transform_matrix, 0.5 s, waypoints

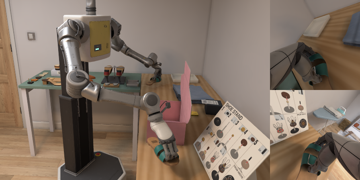R 753 -390 116, 5 17 -98, 77 -63 -7, 62, tips 11 4 134, 25 87 136, 7 78 135, -11 85 131. L 227 755 86, -4 -5 -100, -10 -99 6, 61, tips 11 -4 134, 25 -86 135, 7 -78 135, -11 -88 131. Base. Camera 1014 -1222 693, -43 84 -33, 88 47 2
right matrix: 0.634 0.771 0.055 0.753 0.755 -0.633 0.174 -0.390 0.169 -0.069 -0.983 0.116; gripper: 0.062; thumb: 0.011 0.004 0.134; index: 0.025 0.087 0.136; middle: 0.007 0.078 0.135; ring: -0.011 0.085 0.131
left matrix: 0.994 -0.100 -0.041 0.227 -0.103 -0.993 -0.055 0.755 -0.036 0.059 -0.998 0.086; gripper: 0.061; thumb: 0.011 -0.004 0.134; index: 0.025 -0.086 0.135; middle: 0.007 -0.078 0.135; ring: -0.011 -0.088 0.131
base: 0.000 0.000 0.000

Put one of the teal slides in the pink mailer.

right matrix: 0.634 0.771 0.053 0.754 0.754 -0.632 0.175 -0.390 0.169 -0.071 -0.983 0.116; gripper: 0.047; thumb: 0.002 0.021 0.133; index: 0.024 0.075 0.134; middle: 0.007 0.077 0.134; ring: -0.011 0.082 0.131
left matrix: 0.891 -0.450 -0.063 0.293 -0.454 -0.890 -0.049 0.645 -0.034 0.073 -0.997 0.099; gripper: 0.046; thumb: 0.004 -0.023 0.133; index: 0.025 -0.075 0.134; middle: 0.006 -0.075 0.134; ring: -0.011 -0.084 0.131
